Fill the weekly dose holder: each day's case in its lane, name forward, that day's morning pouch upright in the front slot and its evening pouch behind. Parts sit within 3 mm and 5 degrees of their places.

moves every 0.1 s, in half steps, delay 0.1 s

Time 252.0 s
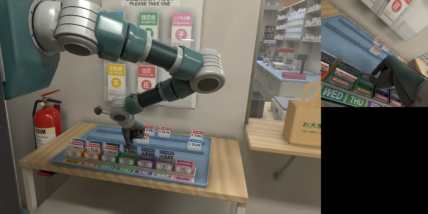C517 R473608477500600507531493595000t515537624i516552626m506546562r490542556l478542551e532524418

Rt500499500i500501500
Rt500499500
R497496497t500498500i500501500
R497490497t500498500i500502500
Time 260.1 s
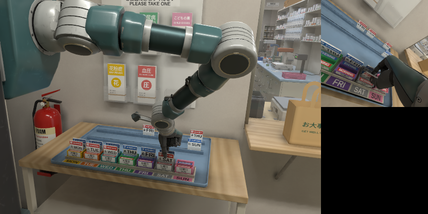C517 R508608462501600505532495595000t515536624i517557626m507545563r490543556l478542550e540507387

R505472510t500498500m500498504r500497504l500499503
R515472523t500498500i499502500m500499507r500498507l501498506
R532478546t500497500i499503500m500500504l501499503
R550484568m500500503r500500504
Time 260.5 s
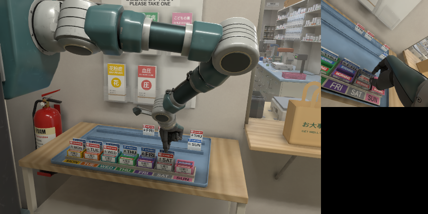C517 R510603464501600505532495595003t515534624i516560626m507543567r490540560l478540554e540505385

R564490586497498501500m500500502l500500502
R571496595m500500502r500500502e500500558
R574500598498500499500m500500502r500500502
R572502597498500499500m500500502l500500502
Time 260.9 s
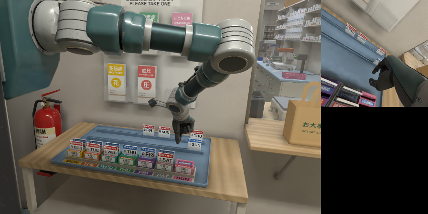C517 R525601484500600503531497595006t515532624i515563626m507543571r490540565l478540557e540505397

R566508587m499500502
R557512575500500500500m499500502
R540516553l501499501
R523516534e486504550
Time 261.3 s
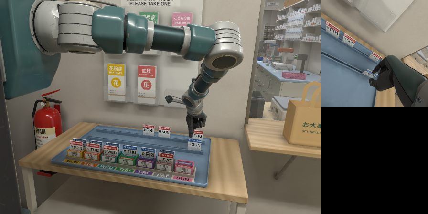C517 R539604502499600502531498595006t515532624i515563626m506543574r490540566l478540559e537507412

R510512512
hold
hold
hold
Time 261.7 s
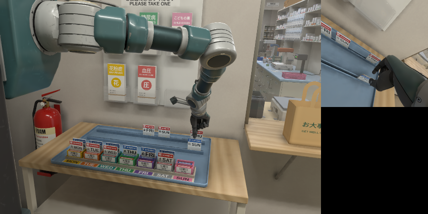C517 R542606505499600502531498595006t515532624i515563626m506543574r490540566l479539560e536507415

hold
hold
R494500498
hold
R495500496
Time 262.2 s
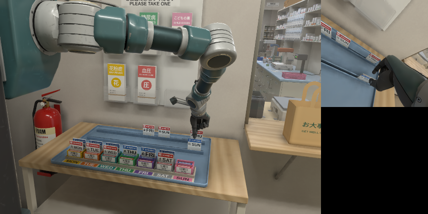C517 R542606505499600502531498595006t515532624i515563626m506543574r490540566l479539560e536507415

hold
hold
hold
R496510499
R496522499t500501500i500498500
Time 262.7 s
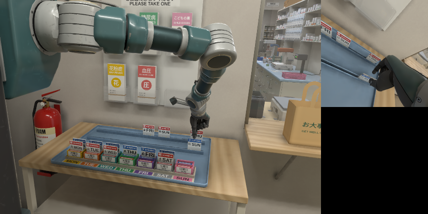C517 R541606505499600502531498595006t515532624i515563626m506543574r490540566l479539560e536507415

R496526499t501504499i501495499m500501500
R498520499t500502500i500497500
R496510499t500504500i500495500
Ri500496500
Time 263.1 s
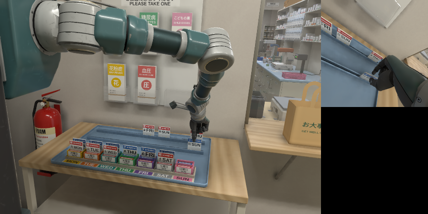C517 R541611505499600502531498595002t515534624i516559625m506544574r490540566l479539560e535510417

Rt500503500i501494500
R499498497t500503500i501495500
Rt500504500i501495499
Rt500502499
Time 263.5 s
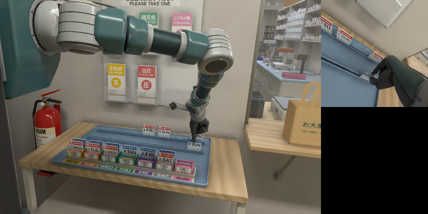C517 R541612505499600502531498595000t515537624i516555626m506544574r490540566l479539560e535510417

Rt501506497i501493497m500500498r500500498l500500498
Rt501511496i501489496m500500497r500500497
Rm500500497r500500497l501500497
R496496499i502490496m500500497r500500497
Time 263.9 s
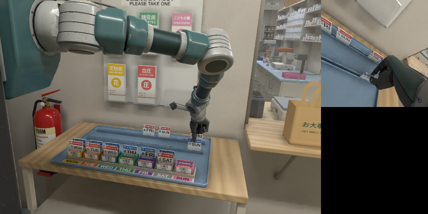C517 R542612505499600502531498595000t515538624i516553625m506544571r490540563l479539557e535510417

R494478498m500500497r500500497l501501497
R496458494498500499500m500500497r500500497
R491452484499500497500m500500497r500500497l500500498
R485456467500500496500m500500497r500501497l500500498
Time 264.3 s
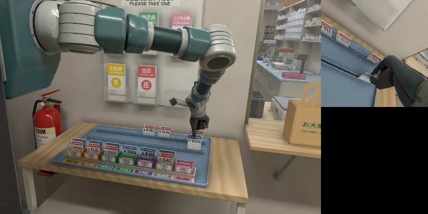C517 R541606505500600502531499595000t515538624i517553625m506544568r490540560l479540555e536508416

R472464438498500493500
R462468413497500490500m500500497r500501498l500501498
R453474391496500488500
R448480382497498486500
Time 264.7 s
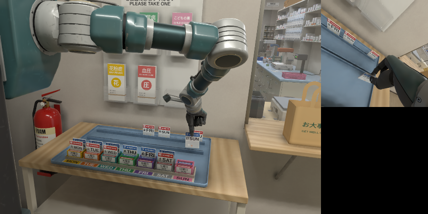C517 R534598487507600500531498595000t515538624i517553625m506544564r490541557l479540552e540504396

R449486389499498487500m500501498r499501499l500501499
R457494403498500489500
R468502431496500492500
R480508456t502510496r500502499
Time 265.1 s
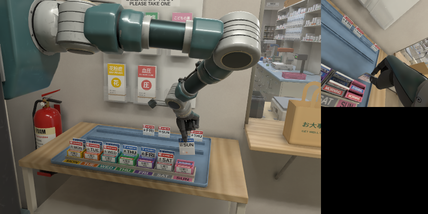C517 R526596467516599499531496595000t515538624i517553625m506545562r490542556l478541551e540502382

R491508479498500499500
hold
R496500499
hold
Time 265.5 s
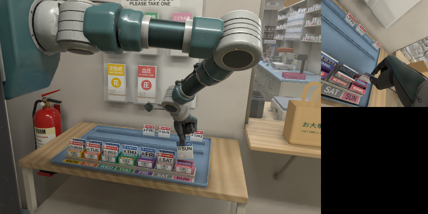C517 R525597464516599498531496595000t515538623i517553625m506545562r490543556l478541551e540502380

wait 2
R498498499
R500498500
hold
R498498499
hold
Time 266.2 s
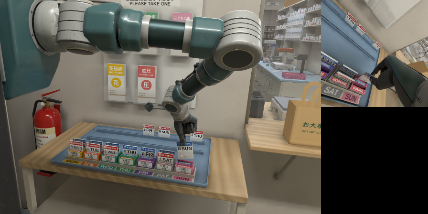C517 R525597465516599498530497595000t515538623i517553625m506545562r490543556l478541551e540502381

hold
R499508497506502496500
R501518496512502496500
R500520496
R497514497504500500500
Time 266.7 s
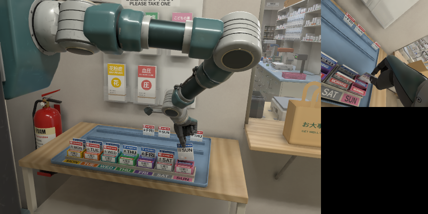C517 R526600465518598503531491595000t515538623i517553625m506545562r490543556l478541551e540503381

R492506499
R487504500500500500500
R494504500502500507500
R505506498503500516500
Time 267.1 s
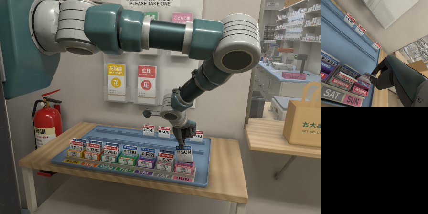C517 R524602465517598504531490594000t515538623i517553625m506545562r490543556l478541551e540504383

R515514495504500518500
R517524494504500518500
R512528496503500514500
R508526496503500510500
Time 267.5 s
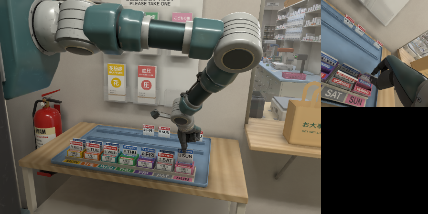C517 R527607464503600507533492594000t515538623i517553625m506545562r490543556l478541551e540503381

R503516497500500504500
hold
hold
hold
R498500499t501505499i500495499
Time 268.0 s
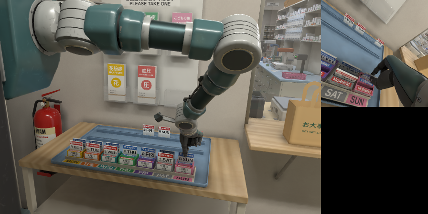C517 R528609464501600507533493594000t515538623i517553625m506545562r490543556l478541551e540504382

Rt499500500i500499500
Rt500499500i500501500
Rt500498500
R496496499i500502500
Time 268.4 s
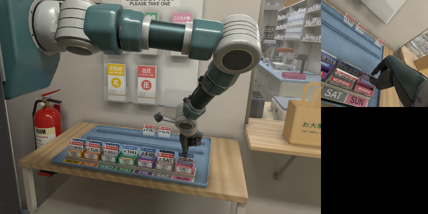C517 R528609464501600507533493594000t515536624i517554626m506545562r490543556l478541551e540504382

R496490499t501498500i500503500
R496482499
R498476499t500499500i499504500m500500502r500499502l500499502
R501474509i499504500m500499507r500498506l501498505
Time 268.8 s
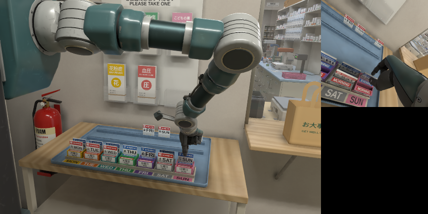C517 R528606464501600507533493594002t516534624i517557626m506545563r490543556l478541551e540503380

R505476526t499498501i499504500m500499505r500499504l500499504
R511480551t499497501i499504500m500499507r500497504
R518484573498498499500t500498500m500499505r500498504l500500502e505506549
R523488592t500499500m500500505e503504572
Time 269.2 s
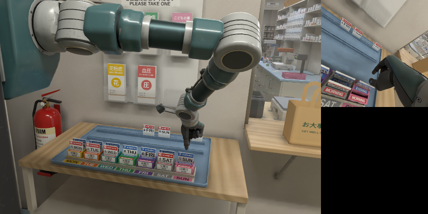C517 R531602474501600507532493594006t515532624i515562626m506543571r490540562l478540556e540503385

R527490604497500501500e499502589
R528494607497500501500r500500502l500500502e493504593
R527494604498500499500m500500501e487500598
R526498597498500499500e481508596
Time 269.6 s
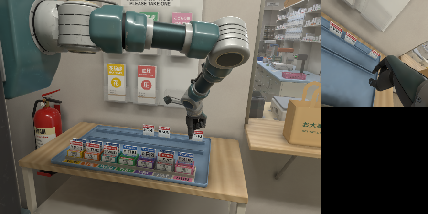C517 R536601494500600505532496595007t515531624i515563626m506544574r490540565l478540558e540504400

R525498593498500499500r500501501l501500501e476506587
R522502585e472510581
R521502580500500500500e469522576
R518504566l500499501e471528560
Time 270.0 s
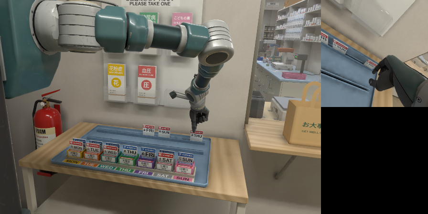C517 R542601514500600503531497595007t515531624i515563626m506544574r490540566l479540559e535505419

R514504554500500500500e472526553
R511508545498500499500
R508510541
R505514534
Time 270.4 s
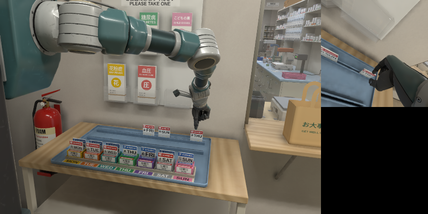C517 R546603526499600501531499595007t515531624i515563626m506544574r490540566l478539560e529510431

R504516525
R502510511
hold
hold
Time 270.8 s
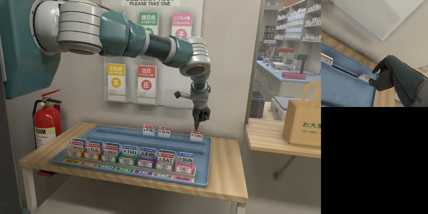C517 R547606531499600501531499595007t515531624i515563626m506544574r490540566l478539560e524516437

hold
R494496498
hold
R493496497
hold
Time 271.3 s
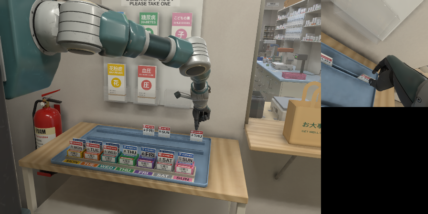C517 R547606531499600502531499595007t515531624i515563626m506544574r490540566l478539560e524516437

R493494495
hold
hold
hold
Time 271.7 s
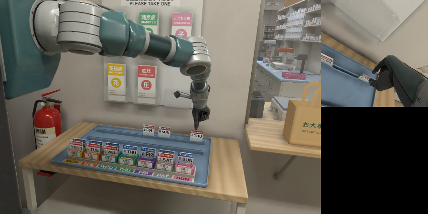C517 R547606531499600502531499595007t515531624i515563626m506544574r490540566l478539560e524515437

R497512497499500502500
R500526496499498502500t500501500i500499500
R498530495t501505499i501495499m500500499r500500499l500500499
R497522497t500502500i500497500m500500501r500500499
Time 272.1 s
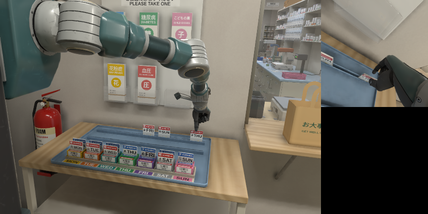C517 R547610531498600501530500595006t515532624i515562626m506544574r490540566l478539560e523520438

R495510496t500504500i500495500m500500501r500499500l501500500
R495502496t499503500r500500501
Rt500504500i501495500
Rt500504500i501495500m500500499
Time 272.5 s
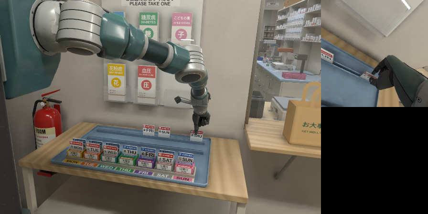C517 R547612531498600501530499595000t515536624i516557626m506544575r490540566l479539560e522522438

Rt500504500i501495500
Rt500502499i500497499r500500499
Rt501506498i501493497m500500499r500500498l500501499
Rt501510496i501490495m500500497r500500497l500500497
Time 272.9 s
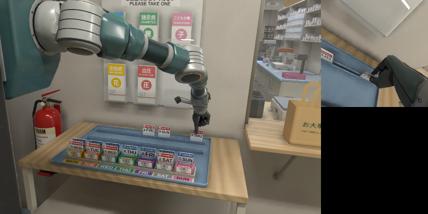C517 R547612531498600501530499595000t515537625i516554626m506544574r490540566l479539560e522522438

Rt501512496i502489496r500500497
R494492498m500500497r500500497l501500497
R494476498m500500497r500500497
R493460495m500500497r500500497l501501498
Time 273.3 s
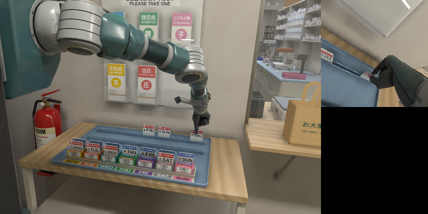C517 R547612531498600501530499595000t515539624i517554626m506544570r490540562l479539556e522520438

R487454489m500500497r500500497l500500498e520458492
R477458481e522452487
R467464475501500498500m500500497r500501497l500500498
R460472470e522466476
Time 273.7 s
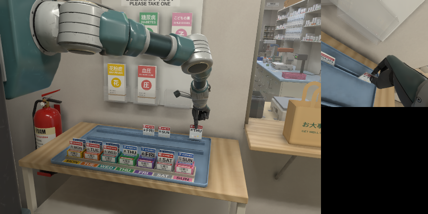C517 R545604530499600501530499595000t515539624i517554626m506544567r491540559l479539554e526512436

R457476467499500497500m500500497l500501498e521480465
R452476463m500501498r499501499
R442476455500500496500
R430474448500500496500
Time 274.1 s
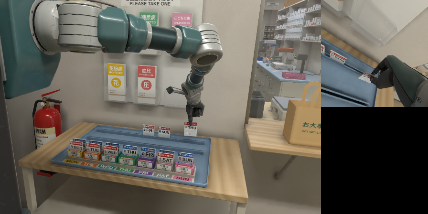C517 R536598522501600501530498595000t515539624i517554626m506544564r490541557l479540552e532506426

R420472440498500495500t502511497m500500499r500501499l500501499
R413470436498500495500
R406470431498500493500
R401472427498500493500e510492472
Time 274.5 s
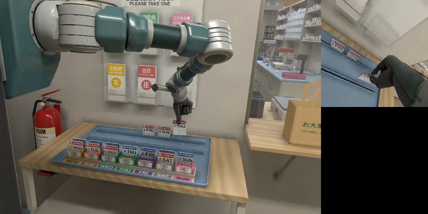C517 R519592509506600501531497595000t515539624i517554626m506545563r490542556l478541551e536504416

R399474426498500495500
R398476425498500495500
R398480424498500495500
R398484424498498495500
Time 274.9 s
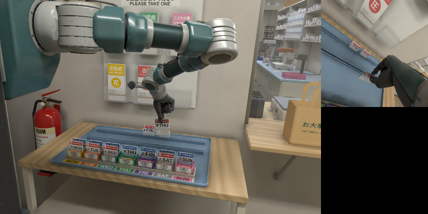C517 R498586494510599501531496595000t515539624i517554626m506545563r490542556l478541551e537505414

R399490426496498494500e487512534
R403496428496500494500e479516550
R411506435498500495500e475522557
R425516442498500495500
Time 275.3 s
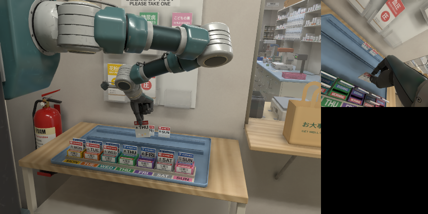C517 R478584478514599499530496595000t515539624i517554626m506545563r490542556l478541551e533508424

R447530459
R466542472
R484548486
R496548494
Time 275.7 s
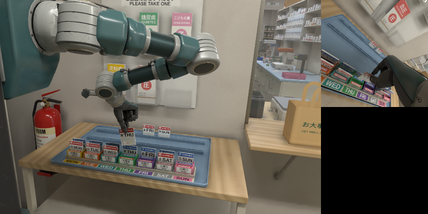C517 R468592470516599498530497595000t515539624i517554626m506545563r490542556l478541551e528516430

R498530499e494510504
R498510499
hold
hold
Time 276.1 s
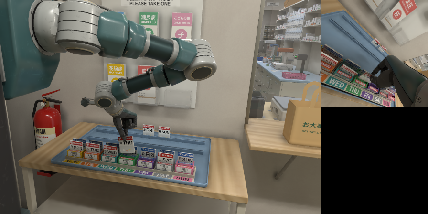C517 R468597471516599498530497595000t515539624i517554626m506545563r490542556l478541551e528518431

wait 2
R498500499
R500500500
R501500498
hold
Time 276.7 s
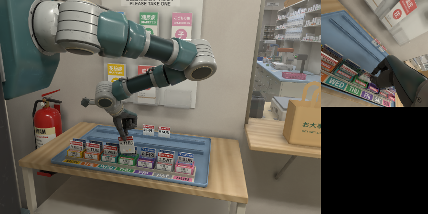C517 R468597471516599498530497595000t515539624i517554626m506545563r490542556l478541551e528518431

hold
hold
R499510497507504498500
R500520496511506498500
R500522494
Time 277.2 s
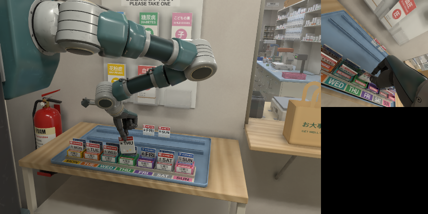C517 R469599470516599501532494595000t515539624i517554626m506545563r490542556l478541551e527520431

R497514497
R491508501
R487504501502500501500
R494504498504500508500t503511496r500501500
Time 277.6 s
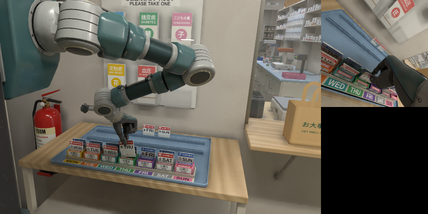C517 R468601470517599503533492594000t515539624i517554626m506545563r490542556l478541551e526522431

R506506496503500516500
R515516493504500518500
R517524496504498518500
R512528496503498514500e516494470
